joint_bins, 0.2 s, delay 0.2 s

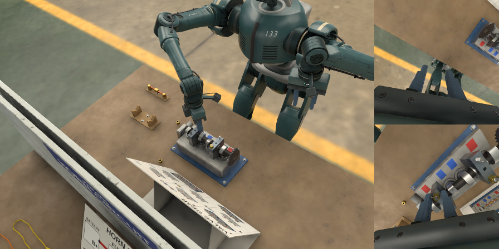R joints 110 10 -111 79 -66 77 94, 493 -12 138, -1 1 -100, 52 86 0, 22. L joints 130 71 -93 115 -61 114 -112, 329 318 313, 1 -1 -100, 31 -95 2, 40. Torso joints 331. Base. Camera 1056 628 1141, -41 -51 -76, -66 73 -14

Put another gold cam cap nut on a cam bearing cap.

133 130 132 127 131 134 119 52 128 128 128 128 128 128 128 93 128 128 128 128
